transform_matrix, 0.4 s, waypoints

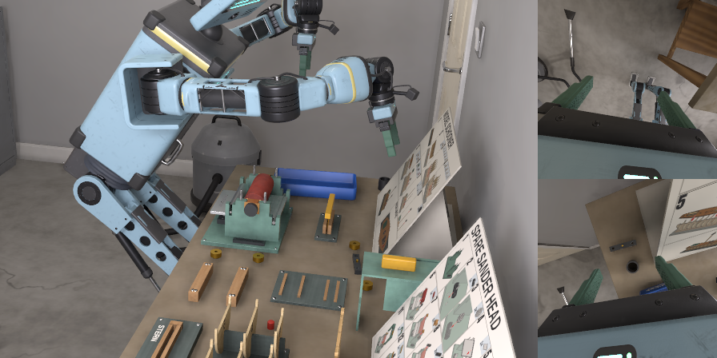R 681 -135 126, 32 -4 -95, -9 -100 1, 90. L 386 281 211, 0 0 -100, 0 -100 0, 110. Base. Camera 631 -1960 752, -14 91 -38, 98 17 4
right matrix: 0.942 -0.092 0.323 0.681 -0.085 -0.996 -0.037 -0.135 0.325 0.008 -0.946 0.126; gripper: 0.090
left matrix: 1.000 0.001 0.002 0.386 0.001 -1.000 -0.001 0.281 0.002 0.001 -1.000 0.211; gripper: 0.110
base: 0.000 0.000 0.000

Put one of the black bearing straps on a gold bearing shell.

right matrix: 0.937 -0.048 0.346 0.714 -0.044 -0.999 -0.021 -0.129 0.347 0.004 -0.938 0.049
left matrix: 1.000 0.001 0.002 0.386 0.001 -1.000 -0.002 0.281 0.002 0.002 -1.000 0.211
